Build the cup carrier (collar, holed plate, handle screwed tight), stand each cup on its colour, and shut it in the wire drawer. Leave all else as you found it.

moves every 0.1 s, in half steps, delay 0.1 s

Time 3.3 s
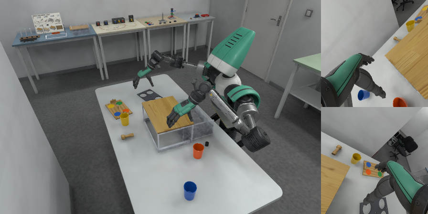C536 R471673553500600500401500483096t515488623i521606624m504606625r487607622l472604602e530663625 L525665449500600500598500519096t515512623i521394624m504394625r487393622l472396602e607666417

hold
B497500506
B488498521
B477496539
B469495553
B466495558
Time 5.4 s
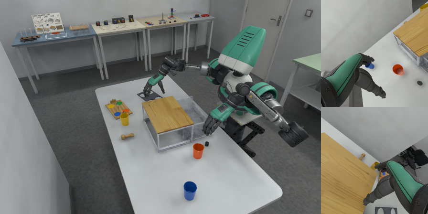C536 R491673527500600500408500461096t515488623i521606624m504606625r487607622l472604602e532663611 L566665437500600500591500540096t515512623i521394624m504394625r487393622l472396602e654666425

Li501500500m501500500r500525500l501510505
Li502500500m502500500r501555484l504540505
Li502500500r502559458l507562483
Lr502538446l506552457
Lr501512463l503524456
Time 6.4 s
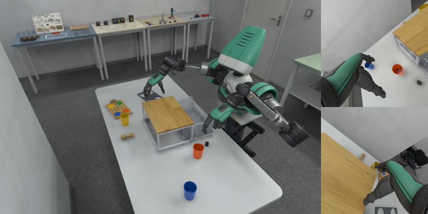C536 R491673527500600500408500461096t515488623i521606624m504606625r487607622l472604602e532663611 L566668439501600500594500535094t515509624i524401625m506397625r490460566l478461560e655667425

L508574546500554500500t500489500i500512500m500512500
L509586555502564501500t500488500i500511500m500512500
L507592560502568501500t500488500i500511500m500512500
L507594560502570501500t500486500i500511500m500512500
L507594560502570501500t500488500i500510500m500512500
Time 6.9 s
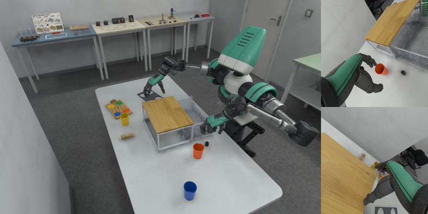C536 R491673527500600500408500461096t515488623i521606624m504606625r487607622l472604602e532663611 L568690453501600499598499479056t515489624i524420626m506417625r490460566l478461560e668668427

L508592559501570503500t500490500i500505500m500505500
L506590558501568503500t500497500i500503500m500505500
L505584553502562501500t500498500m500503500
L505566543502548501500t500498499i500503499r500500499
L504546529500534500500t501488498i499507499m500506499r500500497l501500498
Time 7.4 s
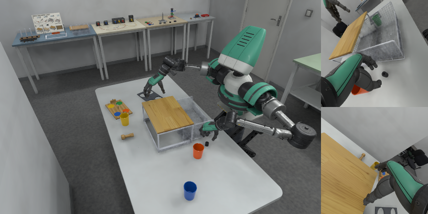C536 R491673527500600501408500461096t515488623i521606624m504606625r487607622l472604602e532663611 L569713467500600500571500429039t515480624i524427625m506426625r490460566l478461560e664672426

L503522516500518500500t500498500i500502500m500502500r501500500l501500500
Lt500502501i500498501m500499500r500500501
hold
hold
hold
L500500500
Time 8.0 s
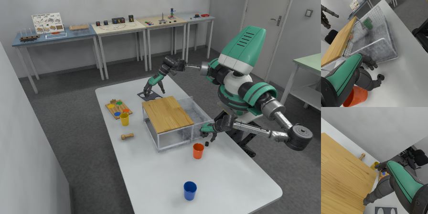C536 R491673527500600501408500461096t515488623i521606624m504606625r487607622l472604602e532663611 L569716469500600500565500424037t515479625i524427626m506426625r490460566l479461560e663674426

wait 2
L500502500
L496518494
L493536489
L495542492
L497538497
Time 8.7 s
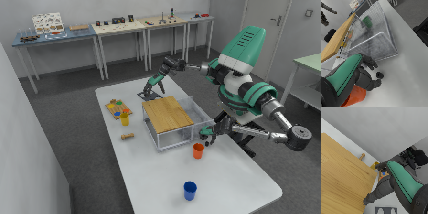C536 R491673527500600501408500461096t515488623i521606624m504606625r487607622l472604602e532663611 L568722468500600500565500424037t515479625i524427626m506426625r490460566l479461560e662675426

L500524500
hold
hold
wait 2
Lt500496500i500504500m500503500
Lt500494500i500507500m500505500
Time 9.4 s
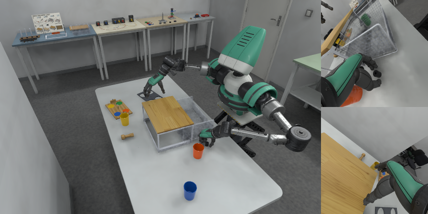C536 R491673527500600501408500461096t515488623i521606624m504606625r487607622l472604602e532663611 L568725468500600500565500424036t515479625i524428626m506427625r490460566l479461560e662676426

hold
Lt500495500i500507500m500505500
Lt500496500i500507500m500505500
Lt499495500i500507500m500505500
Lt499495500i500507499m500505500
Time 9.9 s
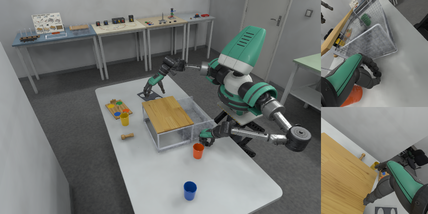C536 R491673527500600501408500461096t515488623i521606624m504606625r487607622l472604602e532663611 L568725468500600500565500424019t515471625i524439626m506435625r490460566l479461560e662676426

Lt500500499i500502499m501505500
Lt501501499m501505500
Lm500505500
Lm500505500
Lt500496499i500502499m500501499
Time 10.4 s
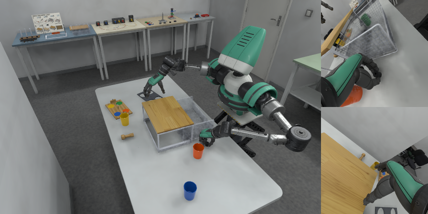C536 R491673527500600501408500461096t515488623i521606624m504606625r487607622l472604602e532663611 L568725468500600500565500424017t515473624i524440625m507442626r490460566l479461560e662676426

Lt500490498i499504499m500502498r500500498l500500498
Lt501485496i499506498m499504497r500500497
Lt501485496i499507498m499506497l501500497
Lt501491498i499505498m500504498r500500497
Lr500500497l501499497
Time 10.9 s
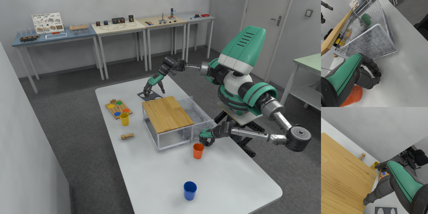C536 R491673527500600501408500461096t515488623i521606624m504606625r487607622l472604602e532663611 L568725468500600500565500424014t515470624i524440625m506442625r490460563l479461557e662676426

hold
Lm500503499r500500497l500500498
L500496500i499505499l500500498
L500486500r500499497l500500498
L500470500
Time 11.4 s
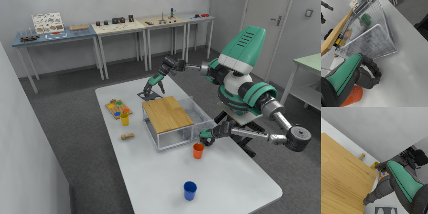C536 R491673527500600501408500461096t515488623i521606624m504606625r487607622l472604602e532663611 L568724467500600500565500424015t515470624i524440625m507441625r490460559l479460553e662675426

L500450500r500499498l500499498
L500434500
L500418500
L500408500i499506498r500499499l500499499e486484497
L502406501
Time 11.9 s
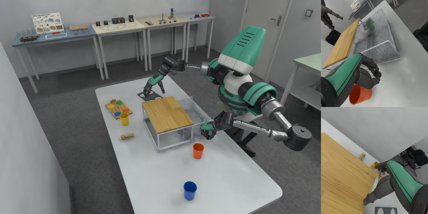C536 R491673527500600501408500461096t515488623i521606624m504606625r487607622l472604602e532662611 L568706467500600500565500424015t515470624i524440625m507441625r490459557l478459551e661673426

L502414501498500499500t501490498m499504499r500498499
L500434500t501489497i499507498m499505498
L498452499t500490497i499506498m500504498
L500474500t500491498
Lm500503499
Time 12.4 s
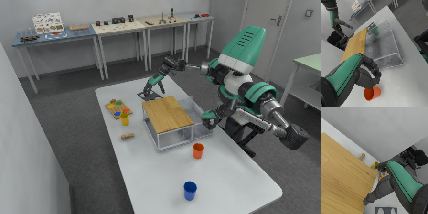C536 R491673527500600501408500461096t515488623i521606624m504606625r487607622l472604602e532662611 L568690467500600499565500424014t514470624i524441625m506441625r490457556l478458551e656671425

Lt501491498
hold
R500498500 L499498502
R502486501e500508489 L499488502e497498501
R504466501499500502500e501508479 L502470501499500502500e495492502
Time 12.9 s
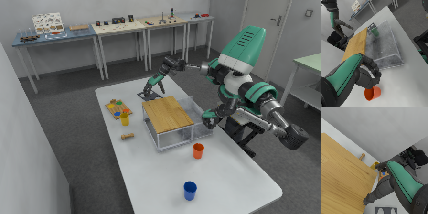C536 R491671527500600500408500461096t515488623i521606624m504606625r487607622l472604602e532663610 L568688468500600500565500424014t514470624i524441625m506441625r490457556l478458551e655671425

R504452501e505500474 L504454501e492488505
R504448501e509490471 L504446501e485486507
R500446500e511482470 L500446500e484482509
R498458499e512482473 L498456499e486482510
R496472499501500498500e512488479 L498468499e490484509
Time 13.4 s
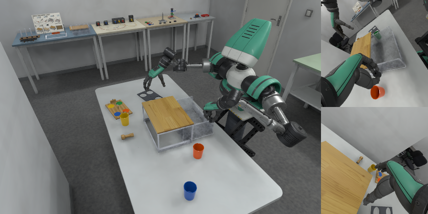C536 R491658528499600500408499461096t515488623i521606624m504606625r487607622l472604602e535660603 L569674468499600499565500424014t514470624i524441625m506441625r490457556l478458551e652667427

Re510502480 L498486499501500498500t503491497e493498508
R498500499 Le493510506
hold
hold
L500498500
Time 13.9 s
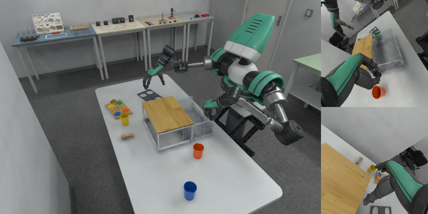C536 R491657527500600500408500461096t515488623i521606624m504606625r487607622l472604602e536660600 L568674468500600500565500424014t515470624i524441625m506442625r490457556l478458551e651667428

hold
B501496495
B504487485
B508476471
B511464457
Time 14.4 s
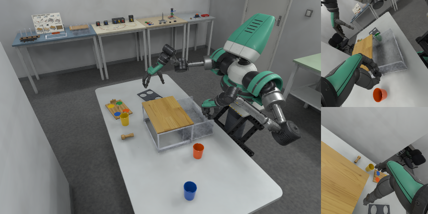C536 R488657536499600501406500465096t515488623i521606624m504606625r487607622l472604602e535660609 L563674473499600500562501421014t515471624i524441625m506442625r490457556l478458551e642667431

Lt501491499i498506498 B514454445
B516446436
B517441430
B517437426
B517436424
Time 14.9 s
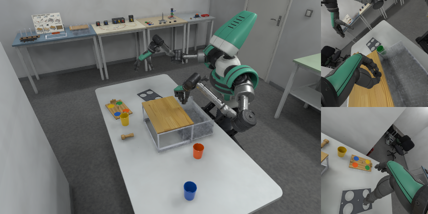C536 R469657598500600501401500488096t515488623i521606624m504606625r487607622l472604602e533660656 L527674519500600500541500409014t515471625i524441625m506442625r490457556l478458551e595667458

B516438425
B516442430
R505498498 B515447437
Lt500491497m500502499 B513455447
B510466459
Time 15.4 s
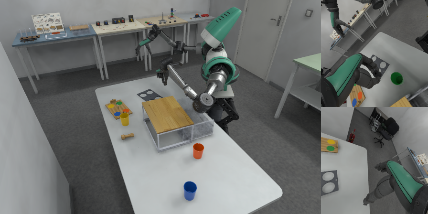C536 R468658669500600500401500514096t515488623i521606624m504606625r487607622l472604602e544660704 L503674577500600499516499401014t515471624i524441625m506441625r490457556l478458551e555667497

B507478472
B504489486
hold
hold
L500500494502500501500
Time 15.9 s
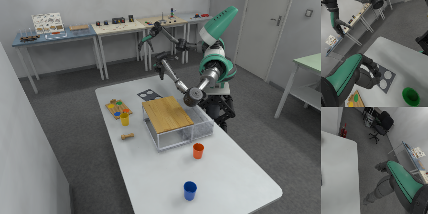C536 R469657677500600500402500518096t515488623i521606624m504606625r487607622l472604602e547660713 L501674584500600500513500401014t514470624i524441625m506441625r490457556l478458551e548667506

hold
hold
L500498504
hold
hold
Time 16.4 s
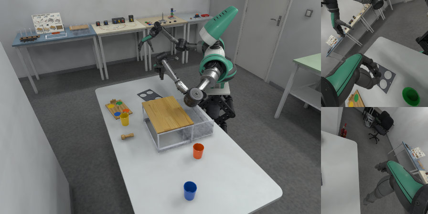C536 R469657677500600500402500518096t515488623i521606624m504606625r487607622l472604602e547660713 L501674585500600500513500401014t514470624i524441625m506441625r490457556l478458551e548667506

hold
hold
hold
Rr500497501
Ri501500500m501500500r500476499l501488505
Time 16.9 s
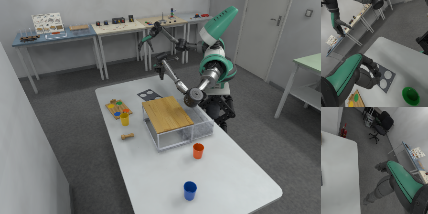C536 R469657677500600500402500518096t515488623i521606624m504606625r488604622l472604602e547660713 L501674584500600500513500401014t514470624i524441625m506441625r490457556l478458551e548667506

Ri502500500m502500500r501442481l504457504
Ri502500500r502440455l507437480
Rr503463450l506450456
Rr501489468l502478458
Rr501499489l500498477
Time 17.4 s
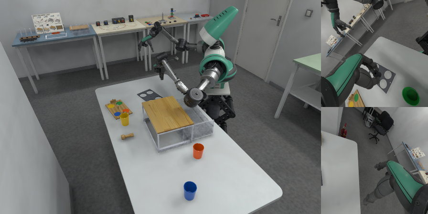C536 R469657677500600500402500518096t515488623i523606624m506606625r490539571l478537565e547660713 L501674584500600500513500401014t514470624i524441625m506441625r490457556l478458551e548667506

Rl500501492
R500504494500494500500t500503501i501493501m500496500r500501495l501501496
R504522474500480500500t500505501i501492501m500495500
R508542452500462500500i500493501m500495500
R509556431500446500500t500505501i500497500m500495500
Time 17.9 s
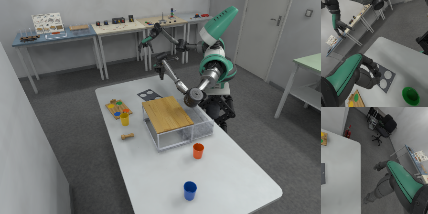C536 R470662672500600501400500504092t515492624i524598625m506602625r490540566l479539560e548664713 L501674584500600500513500401014t514470624i524441625m506441625r490457556l478458551e548667506

R511566421500438500500t500505500m500495500
R511570414497436501500t500506501i500498500m500498500
R511570414497434501500t499500500i500501500
R511570414500434500500t499500500i500501500m500499500
R510570416500434500500
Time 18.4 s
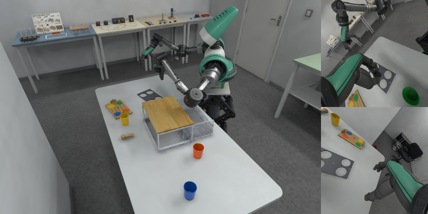C536 R473682647500600501418501442085t515497625i524597625m506598625r490540566l479539560e548675709 L501674584500600500513500401014t514470624i524441625m506441625r490457556l478458551e548667506

R510570416498434499500t500501500
R510572416497434501500
R510570416499436502500
R513570415499436502500
R513570415500434500500
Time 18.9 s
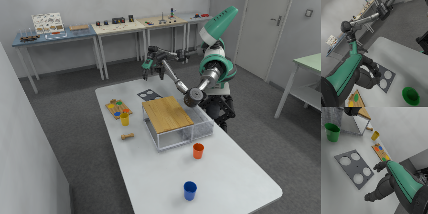C536 R476701625500600500466500406084t515497625i524597625m506597625r490540566l479539560e545681696 L501674584500600500513500401014t514470624i524441625m506441625r490457556l478458551e548667506

R510570416500434500500
R509566420499438502500
R510560427497444501500e481478425
R509548442499454502500e483470438
R503532463499470502500e488472453
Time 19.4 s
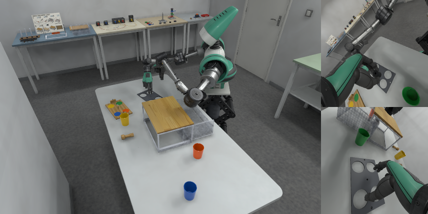C536 R478716607500600500513500401084t515497625i524597625m506597625r490540566l479539560e540677676 L501674584500600500513500401014t514470624i524441625m506441625r490457556l478458551e548667506

R502516484500486500500e494486476 Lt502491498i499507498
hold
hold
R500498500499500502500
hold
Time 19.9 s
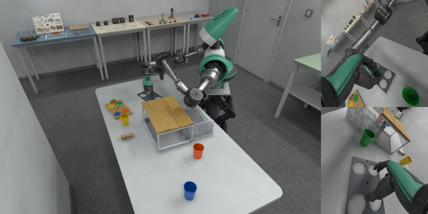C536 R478718605500600500520500402084t515497625i524597625m506597625r490540566l479539560e539676673 L501674584500600500513500401014t514471624i524441625m506441625r490457556l478458551e548668506

hold
hold
R499516502
R497532503e500498500
R497536503499500497500e498492499
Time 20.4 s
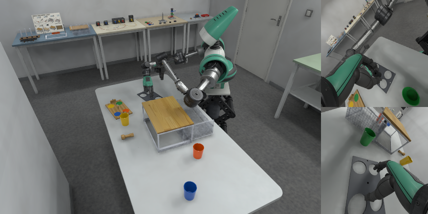C536 R478723605500600500520500402084t515497625i524597625m506597625r490540566l479539560e539676673 L501674584500600500513500401014t514471624i524441625m506441625r490457556l478458551e548667506

R499530504e497494501
R500518500500500500500
hold
hold
hold
hold
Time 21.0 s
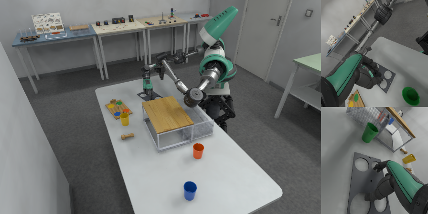C536 R477726605500600500519500402084t515497625i524597625m506597625r490540566l479539560e539675672 L501674584500600500513500401014t514471624i524441625m506441625r490457556l478458551e548667506

hold
R502502501
R502506501
R500506500e499494504
R500506500e497490503
R500500500e503504499
Rm501500500
